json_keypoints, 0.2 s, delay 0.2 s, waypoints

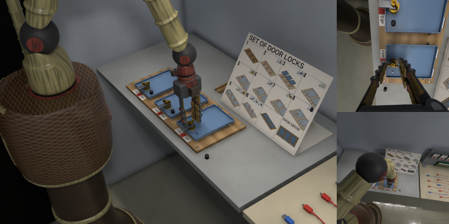R 476 -155 893, 0 0 -100, 95 30 0, 40. Base. Camera 86 -1443 1959, 19 77 -61, 95 -31 -10
{"arm": {"points": [476.4, -154.6, 1012.6, 447.7, -163.6, 892.6, 505.0, -145.6, 892.6]}, "base": [0.0, 0.0, 0.000]}

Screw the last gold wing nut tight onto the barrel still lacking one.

{"arm": {"points": [476.7, -154.8, 1012.1, 466.3, -183.1, 892.1, 486.7, -126.5, 892.1]}, "base": [0.0, 0.1, 0.000]}
